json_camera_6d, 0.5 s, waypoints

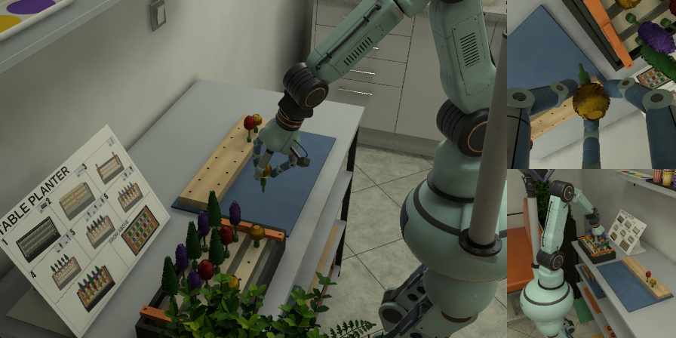R 24 3 1308, -33 69 64, -94 -21 -26, 32, tips 0 -25 146, 20 11 146, -21 12 146. Base. Camera 981, 0 -81 -59
{"arm": {"position": [0.024, 0.003, 1.308], "rotation": [0.044, 0.686, -0.726, -0.942, -0.214, -0.260], "gripper": 0.032, "thumb": [0.000, -0.025, 0.146], "index": [0.020, 0.011, 0.146], "middle": [-0.021, 0.012, 0.146]}, "base": [0.000, 0.000, 0.000]}

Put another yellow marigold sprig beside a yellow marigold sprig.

{"arm": {"position": [0.017, 0.095, 1.203], "rotation": [0.000, 0.679, -0.734, -0.944, -0.243, -0.225], "gripper": 0.017, "thumb": [0.000, -0.017, 0.143], "index": [0.009, 0.004, 0.141], "middle": [-0.011, 0.007, 0.142]}, "base": [0.000, 0.000, 0.000]}
